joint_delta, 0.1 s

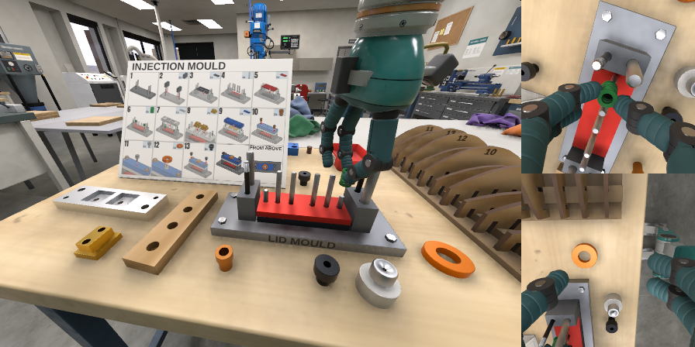R joints 76 82 -54 130 -80 92 64, 340 -254 1016, 1 1 -100, -100 -3 -1, 68, tips 0 -43 145, 12 42 146, -12 42 146. L joints 93 21 -70 90 -102 91 -79, 431 -75 960, 15 -2 -99, -96 -25 -14, 18, tips 0 13 145, 12 -13 148, -12 -31 147. Torso joints 484. Base. Head 8 28. Camera 198 13 1068, 87 12 -47, 14 -99 0

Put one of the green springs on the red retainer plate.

R500500500500500500500501i500501500m500500500 L499501500502499499501485t500496499i500507498m500501500 B500500500
